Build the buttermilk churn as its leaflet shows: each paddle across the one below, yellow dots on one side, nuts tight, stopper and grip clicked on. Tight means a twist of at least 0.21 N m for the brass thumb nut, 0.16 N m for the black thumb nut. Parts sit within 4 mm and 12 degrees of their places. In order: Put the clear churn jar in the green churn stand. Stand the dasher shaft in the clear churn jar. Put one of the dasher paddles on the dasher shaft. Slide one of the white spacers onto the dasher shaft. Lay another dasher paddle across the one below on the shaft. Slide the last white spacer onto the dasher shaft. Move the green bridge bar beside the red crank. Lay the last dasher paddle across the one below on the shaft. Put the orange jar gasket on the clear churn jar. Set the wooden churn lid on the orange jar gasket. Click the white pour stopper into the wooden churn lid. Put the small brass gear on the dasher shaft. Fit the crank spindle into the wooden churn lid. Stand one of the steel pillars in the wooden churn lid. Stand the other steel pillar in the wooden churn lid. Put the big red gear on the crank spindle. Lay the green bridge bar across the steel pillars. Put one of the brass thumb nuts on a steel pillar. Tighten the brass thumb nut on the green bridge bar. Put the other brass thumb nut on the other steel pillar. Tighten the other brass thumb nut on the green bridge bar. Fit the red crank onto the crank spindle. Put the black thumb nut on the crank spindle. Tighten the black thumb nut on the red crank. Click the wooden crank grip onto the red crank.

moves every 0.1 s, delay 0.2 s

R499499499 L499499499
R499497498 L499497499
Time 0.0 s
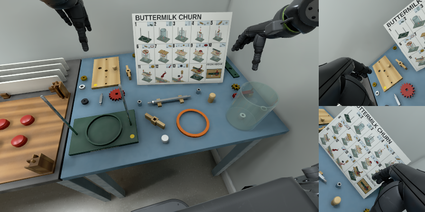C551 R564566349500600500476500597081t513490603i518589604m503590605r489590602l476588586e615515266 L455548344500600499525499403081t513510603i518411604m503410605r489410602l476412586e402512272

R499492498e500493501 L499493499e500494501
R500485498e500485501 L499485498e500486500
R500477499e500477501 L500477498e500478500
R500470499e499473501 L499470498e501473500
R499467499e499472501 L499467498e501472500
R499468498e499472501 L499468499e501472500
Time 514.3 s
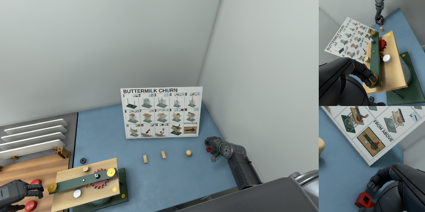C551 R569697333500600500476500597035t513515604i520563605m505563605r492534556l482532550e574625242 L399640267500600500424500435038t513486604i520436605m505435605r492466555l482467550e390580183

Rt500504500i500496500m500495500
Rt500504500i500496500m500496500
Rm500496500
Rt500503500i500496500m500496500
Rt500504500i500496500m500495500
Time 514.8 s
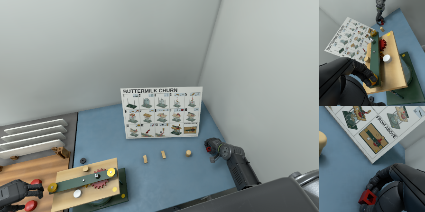C551 R569699333501600500476500597022t513522604i520557605m505556605r492534556l482532550e573625243 L399640267500600500424500435038t513486604i520436605m505435605r492466555l482467550e390580183

Rt500499500m500501500
Rt500501500i500500501m500499500
Rt500506499i500499500m500497499r500500499
Rt501513497i499496499m499494498r500500497l500501498
R501499500t501516495i499493497m499492497l501500498
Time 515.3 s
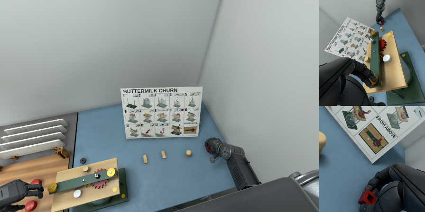C551 R569699333501600500476500597021t513522605i520555606m506555605r492534556l482532550e573625243 L399640267500600500424500435038t513486604i520436605m505435605r492466555l482467550e390580183

R501495500i499494498
R501488500t501515496i499492498m500491497r500500498l501500498
R501480499r500500498
R500476499r500500498l500500498
R500480499i499493498r500500498l500500498
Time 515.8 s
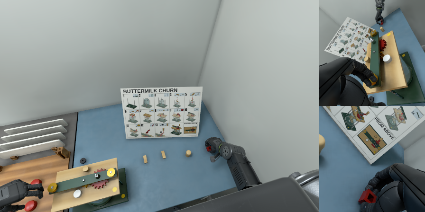C551 R569697333501600500476500597017t513524604i520554605m505554605r492534552l483533547e573625243 L399640267500600500424500435038t513486604i520436605m505435605r492466555l482467550e390580183

hold
Rr500500498l500501498
hold
R501500500
Rr500501498l500501499
R491494496500496500500
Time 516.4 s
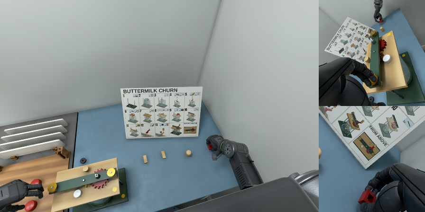C551 R569691332501600500476500597017t513524605i520554605m505554606r492533549l482534544e574624240 L399640267500600500424500435038t513486604i520436605m505435605r492466555l482467550e390580183

R472485489500489500500
R455476482500483500500
R445472479501480500500r499501499
R442470477501479500500e496498484
R441470477501478500500e495498487
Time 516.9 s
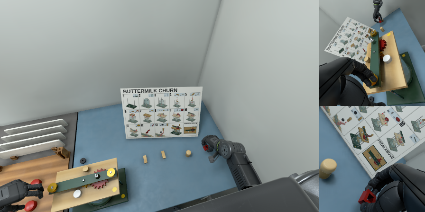C551 R557685328501600500462500592017t513524605i520554605m505554606r492534547l482535543e574624236 L399640267500600500424500435038t513486604i520436605m505435605r492466555l482467550e390580183

R441469477500478500500
R442470478500478500500
R442470478500478500500
R442470478501478501500
R441469477501479501500
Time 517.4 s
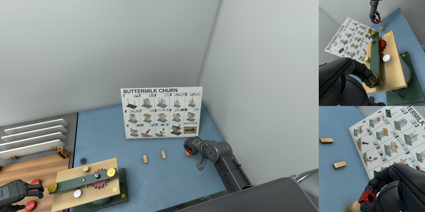C551 R532673319502600502435500576017t513524605i520554605m505554606r491535547l482535543e572623232 L399640267500600500424500435038t513486604i520436605m505435605r492466555l482467550e390580183

R441469477501479501500e499504516
R441469477500478500500e497506521
R442470478500478500500
R443469478500478500500e489507530
R442469478501478500500e488507537
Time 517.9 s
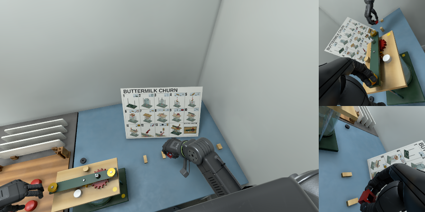C551 R508660310501600504415499553017t513524605i520554605m505554606r491535547l482535543e570625238 L399640267501600500424500435038t513486604i520436605m505435605r492466555l482467550e390580183

R442469478501478500500e491505549
R442469478500478500500e490502559
R443469478500478500500e486498567
R443469478500478500500e478494569
R443470477500478500500e471489571
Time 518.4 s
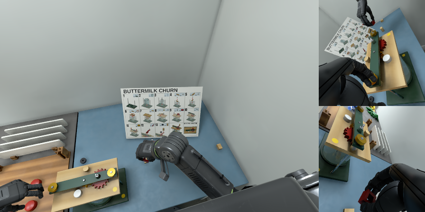C551 R483647301501600506403500525017t513524605i520554605m505554606r491535547l482535543e565627258 L399640267500600500424500435038t513486604i520436605m505435605r492466555l482467550e390580183

R443470477500478500500e464482573
R444469477500478500500e458476570
R443469477500479501500e452470564
R446473479500480501500e451466556
R451480480500481500500e454465546
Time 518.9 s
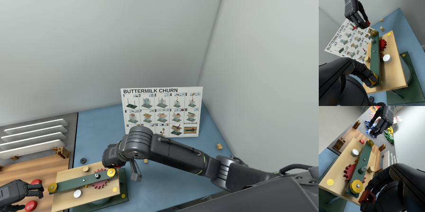C551 R459635292500600507400500494017t513524605i520554605m505554606r491535547l482535543e550620286 L399640267500600500424500435038t513486604i520436605m505435605r492466555l482467550e390580183

R464494485500485500500t500516495i500494498r500501500e467469535
R479509491e484479523
R492517496e498488513
Re502495506 L502499499
R502506500
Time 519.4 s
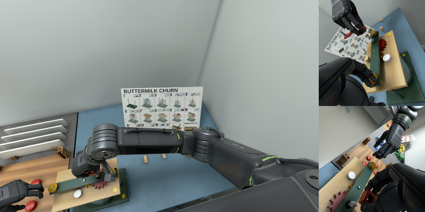C551 R444634286499600507403501475017t512524605i520554605m505554606r491536547l482535543e538609300 L400640267501600500424500435038t513486604i520436605m505435605r492466555l482467550e391580183

hold
hold
hold
R501506498501501501500e502498503
R501511497502502502500e504496505
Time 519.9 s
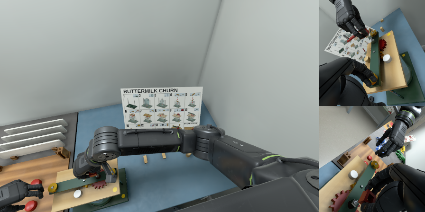C551 R444635286499600507403500475017t512524605i521554605m506554606r491536547l482535543e539608301 L399640267501600500424500435038t513486604i520436605m505435605r492466555l482467550e391580183

R502513498t502516495i499495499m499491496e505497505
R502511499
R502510499
R501511499
R501513499
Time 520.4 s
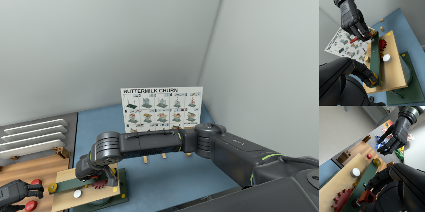C551 R444640286497600508403499477017t513524605i520554605m505554606r491536547l482535543e540608302 L399640267501600500424500435038t513486604i520436605m505435605r492466555l482467550e391580183

R501513499500500501500
R501509499
hold
hold
hold
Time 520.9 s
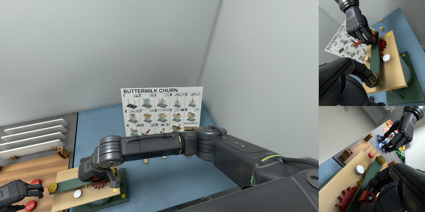C551 R444645286497600508403499477017t513524605i520554605m505554606r491536547l482535543e541609301 L399640267501600500424500435038t513486604i520436605m505435605r492466555l482467550e391580183

R501502499500499500500
R502504500
R502505500499498500500
R502505500499498500500
R501503499499498500500
hold
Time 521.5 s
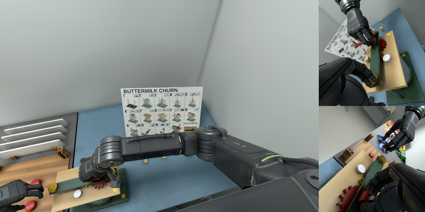C551 R444646286497600507403499475017t513524605i520554605m505554606r491536547l482535543e541609301 L399640267501600500424500435038t513486604i520436605m505435605r492466555l482467550e391580183

R501500499
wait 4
R502500499
hold
hold
Rt500508498i499497499m500495498
Rt500499500i500499500m500499500
Ri500501500m500501500
Rt500499500i500502500m500502500
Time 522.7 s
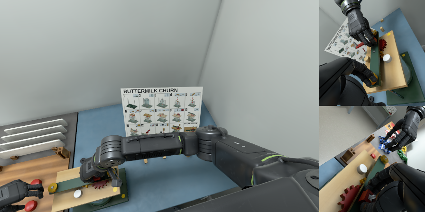C551 R444647286497600507403498474018t513524605i520555605m505554606r491536547l482535543e541609301 L399640267501600500424500435038t513486604i520436605m505435605r492466555l482467550e391580183

Rt500499500i500503500m500502500
Rt500498500i500503500m500503500
Rt500494500i500505500m500506500r500500501l500500502
Rt500496500r500498505l500499503
Rr500499504l501498503
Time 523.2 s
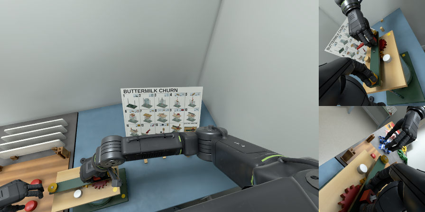C551 R444647286497600507403498474024t513521605i520558606m505557606r491536547l482535543e541609301 L399640267501600500424500435038t513486604i520436605m505435605r492466555l482467550e391580183

Rm500501500l501499504
Rr500500502l500500503
hold
R502491499r500500502 L502499511501501501500t500502500i500497500m500497500
R502476499l500500501 L503499531504503503500
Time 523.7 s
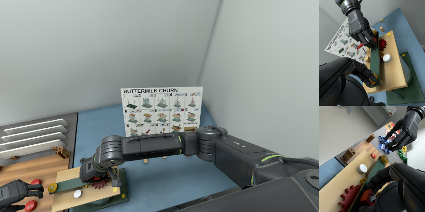C551 R444647286497600507403498474031t512518605i520561606m505562606r491534552l482533548e541609301 L399640267501600500424500435038t513486604i520436605m505435605r492466555l482467550e391580183

R507469507r500500502 L504499551506505504500t500502500
R517472521 L504499562508507505500
R528483536l501500501 L503502564508507506500e477502556
R536494546 L503507562508507506500e490519552
R540501550r500499501 L503519555508506506500
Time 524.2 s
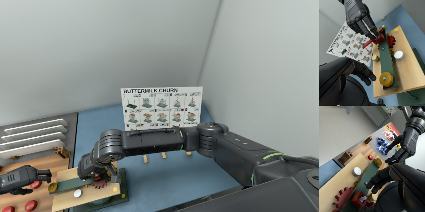C551 R447638290496600507403498474031t513518605i520561606m505562606r491534555l481533549e545606305 L400640283497600506420501440043t513488604i520433605m505432605r492466555l482467550e381579200

R542504551 L504533547507505504500
R541504551 L504547538506504503500
R540504551 L504555530505503503500
R536504547 L504560525504503503500
R531504539 L504561522
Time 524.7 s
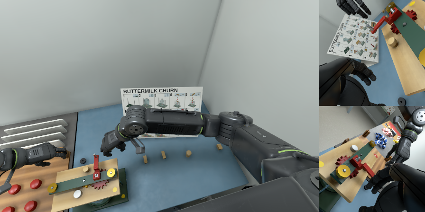C551 R463639310496600507404498474031t513518605i520561606m505562606r491533556l482533550e562600309 L400652304491599515416501446043t513488604i520433605m505432605r492466555l482467550e386596216

R522503527l500499500 L504562521503502502500
R513501514 L503561520503502502500
L503556518503502503500
L503547515503502503500
L503534511
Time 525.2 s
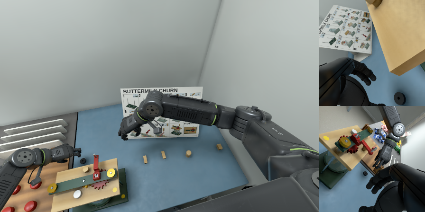C551 R473640323496600507404498474031t513518605i520561606m505562606r491533556l482533550e568597310 L400678313490598519414501449043t513488604i520433605m505432605r492466555l482467550e398609229

hold
L502507502
hold
L501500499
hold
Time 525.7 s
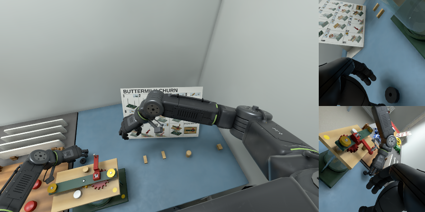C551 R473640323496600507403498474031t513518605i520561606m505562606r491533556l482532550e568597309 L401689317488597521413500450043t513488604i520433605m505432605r492466555l482467550e403613235

R501500500 L501501499
L501507499
L501514498500501500500
L501518498
R501499499 L501519498
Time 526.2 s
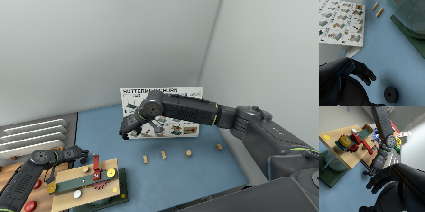C551 R473640324497600507403498474031t513518605i520561606m505562606r491533556l482532550e568597310 L401691317488597521414500450043t513488604i520433605m505432605r492466555l482467550e404613237

L501518499
L501516499t500497500i500503500m500503500
L501511499t500494500i500505500m500505500
Lm500505500
Lt500496500i500505500m500505500
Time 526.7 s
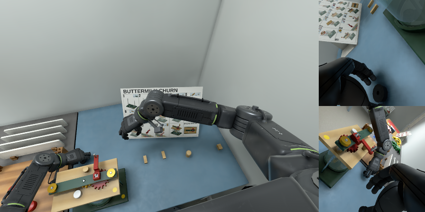C551 R473640323497600507403498474031t513518605i520561606m505562606r491533556l482532550e568597310 L401699317488597521413500450041t513487604i520434605m505434605r492466555l482467550e408615242

Lt500496500i500505500m500505500
Li500505500m500505500
Lt500496500i500505500m500505500
Lt500496500i500505500m500505500
Lt500501500i500506500m500505500
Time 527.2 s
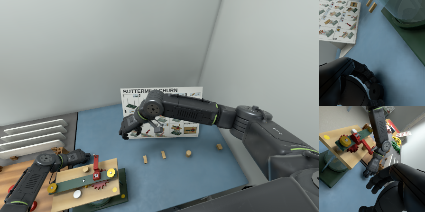C551 R473640324496600507403498474031t513518605i520561606m505562606r491533556l482532550e568597310 L401700317488597521413500450027t513481604i520440605m505442605r492466555l482467550e408615242

Lt500499500i500502500m500501500
Lt500494499i500503499m500502499
Lt501487497i500503498m500503498r500500498l501500498
L500499499t501485496i499505498m500505497
L501494499t501488497i499506499r500500497
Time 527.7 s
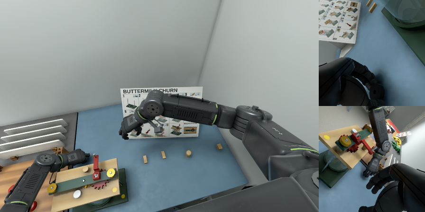C551 R473640324496600507403498474031t513518605i520561606m505562606r491533556l482532550e568597310 L401700317488597521413500450024t513480605i520443606m505444606r492466555l482467550e408615242

L501488499i499507499m500506498l501500498
L501480499r500500498
L500475499r500500498l500500498
L501480498
L501488499r499500498l500500498
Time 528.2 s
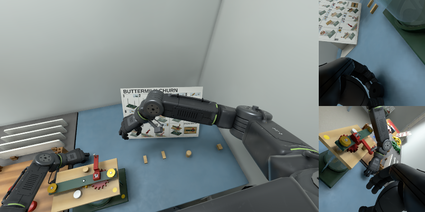C551 R473640323496600507403498474031t513518605i520561606m505562606r491533556l482532550e568597310 L401696317488597521413500450022t513478604i520443606m505444605r492467552l483467547e405614238

hold
Lr500500498l500499498
hold
hold
Lt500489497r500499499l500499499
hold
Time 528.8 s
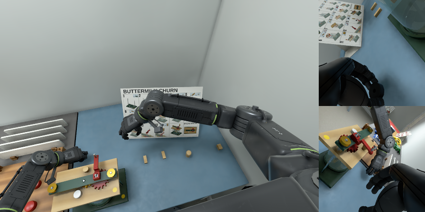C551 R473640323496600507403498474031t513518605i520561606m505562606r491533556l482532550e568597310 L401692317488597521413500451022t513478604i520443606m505444605r492466549l482466544e404613236

L500498498
hold
Lr499499499l500499499
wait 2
L506478496500505500500
L510456493499511499500
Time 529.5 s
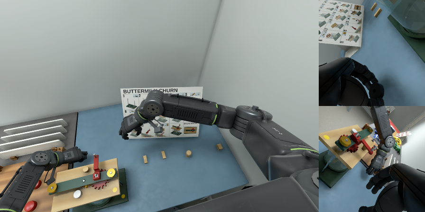C551 R473640323497600507403498474031t513518605i520561606m505562606r491533556l482532550e568597310 L401692316488597521413500450022t513478604i520443605m505444605r491465547l482465543e404613236

L513439489499516499500
L514434488498518499500
L515433488498518498500
L515433489498518498500
L515433488498518498500e476472497
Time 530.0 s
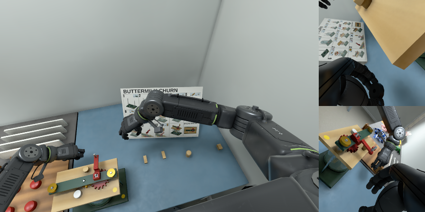C551 R473640324497600507403498474031t513518605i520561606m505562606r491533556l482532550e568597310 L406670313493597522405500468022t513478604i520443605m505444605r491465547l482465542e394606229

L515433489498518498500e472465502
L515433488498518498500e469457506
L517435487497519498500e470453509
L522439482497521498500e474453509
L529445478497522498500e480457509
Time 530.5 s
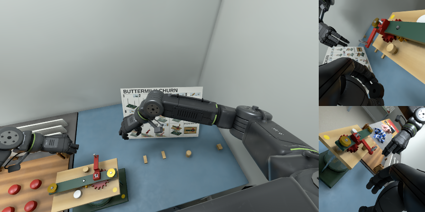C551 R473640323497600507403498474031t513518605i520561606m505562606r491533556l482532550e568597310 L411645309499598521400501491022t513478604i520443605m505444605r491465547l482465542e385595228

L540461471497523498500e486466507
L548477465497522498500e491475507
L554491461498516498500e495486502
L555497461498510498500
L549503465
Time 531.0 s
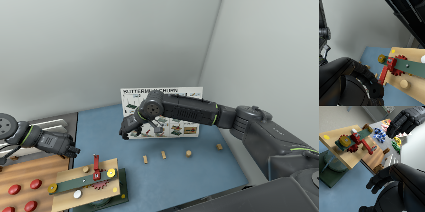C551 R473640323497600507403498474031t513518605i520561606m505562606r491533556l482532550e568597310 L428627297507598516403503524022t513478604i520443605m505444605r491465547l482465542e376577230

L541510471
L526518481
L514524490500500499500
L505519496
hold
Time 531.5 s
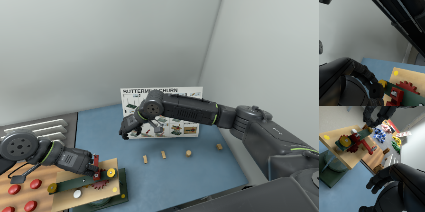C551 R473640324497600507403498474031t513518605i520561606m505562606r491533556l482532550e568597310 L442631287508599515404504527022t513478604i520443605m505444605r491465547l482465542e376578229

hold
hold
hold
L502504499
L502509499
L503511499
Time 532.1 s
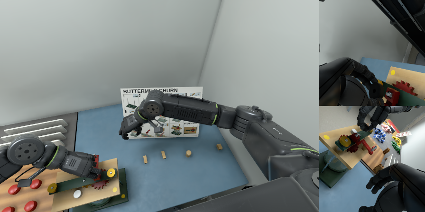C551 R473640324496600507403498474031t513518605i520561606m505562606r491533556l482532550e568597310 L443635286509598515404504527022t513478604i520443605m505444605r491465547l482465542e377580229

L502510499
L501507499
L501506498
L501505498
L501506499
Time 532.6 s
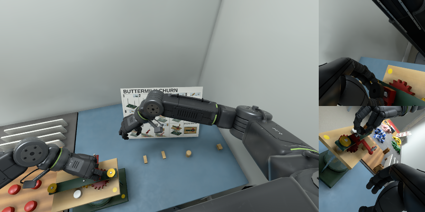C551 R473640324497600507403498474031t513518605i520561606m505562606r491533556l482532550e568597310 L443639286509598515404505527022t513478604i520443605m505444605r491465547l482465542e378582229

hold
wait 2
L502500499
hold
hold
L501501499
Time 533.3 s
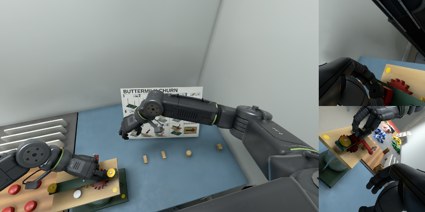C551 R473640324497600507403498474031t513518605i520561606m505562606r491533556l482532550e568597310 L444641286509598515404505527022t513478604i520443605m505444605r491465547l482465542e378583229

L500503499499500500500t501491498i499506498m500504499r500499500
Lt500497500i500502500m500501500
Lt500501500i500499500m500499500r500501500
Lt500501500i500498500m500499500r500501500
Lt500502500i500498500m500498500
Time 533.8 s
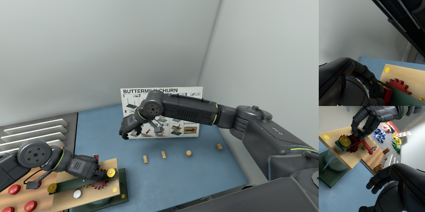C551 R473640324496600507403498474031t513518605i520561606m505562606r491533556l482532550e568597310 L443642286509599514404505527026t513480604i520441606m505443605r491465547l482465542e378584229

Lt500502500i500497500m500497500
Lt500505500i500494500m500493500r500500501l500501501
Lt500505500m500493500r500500503l501502502
Lr500501503l500501503
Lr500501506l501502504
Lt500501500l500501505
hold
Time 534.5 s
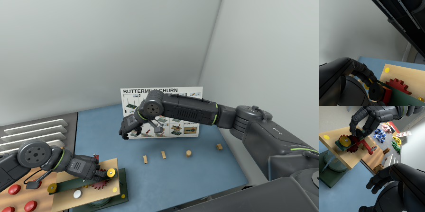C551 R473640324497600507403498474031t513518605i520561606m505562606r491533556l482532550e568597310 L443642286509599514404505527038t513485604i520435606m505435605r492466550l482466545e378584229

Lr500500502
L501491499l500500501
L501477499r500500501
L496469504497498500500t500501500m500499500
L488470511492494501500
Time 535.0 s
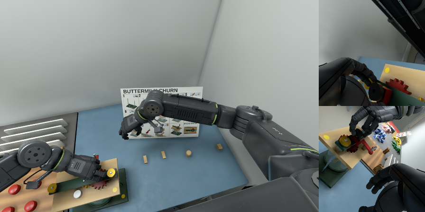C551 R473640324497600507403498474031t513518605i520561606m505562606r491533556l482532550e568597310 L443641286509599514404505527039t513486604i520435606m505435605r492467555l482467549e378582229

L478479521485488501500
L470489529479484502500e502497526
L464496534475482502500e503495533
L462500536474481503500e504492538
R494497491500496499500t500497500i500503500m500502500 L461501536474481503500e506490540
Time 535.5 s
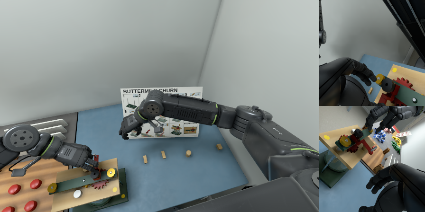C551 R473640324496600507403498474031t513518605i520561606m505562606r491533556l482532550e568597310 L437632292507600501402507516040t512487604i520435606m505434605r492467555l482467550e377580233

R483491475499489499500 L462501535474481503500e507483544
R471487460498482498500 L464500532476482503500e507473546
R464486452498478498500 L468500528479484503500e508467546
R461489449498477498500m500501499 L474500521485488503500e508470537
R461494449498476498500 L485499512e506481523
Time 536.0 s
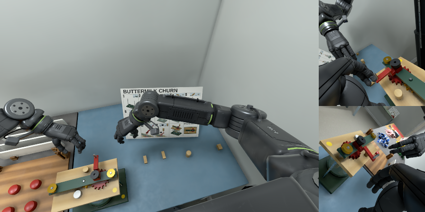C551 R467638315497600505408500462036t512515605i520564606m505564606r491533556l482532550e559597311 L420632306510592462401504484040t512487604i520435606m505434605r492467555l482467550e380572254

R462497448497477498500 L494499505
R463498449498477499500e447491501
R467498454498479499500e451488500
R473498463499483499500e458489498
R482499474499488499500e470495495 L502499499
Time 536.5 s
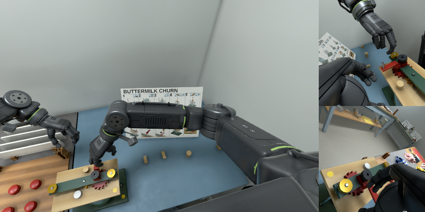C552 R452636296499600502423501436037t512515605i520564606m505564605r491533556l482532550e542596312 L415632311512588454403500476040t512487604i520435606m505434605r492467555l482467550e382567259

R491499485e483499496
Re493500498
hold
hold
R501500499
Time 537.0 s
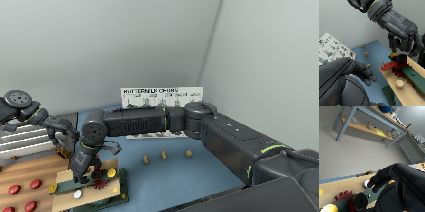C551 R444635286501600501435501424037t512515605i520564606m505564605r491533556l482532550e531594311 L415632311511588455403500476040t512487604i520435606m505434605r492467555l482467550e382567259

L504499498
L518500492e498493498
L534500485e496491495
L546500480
L548500479
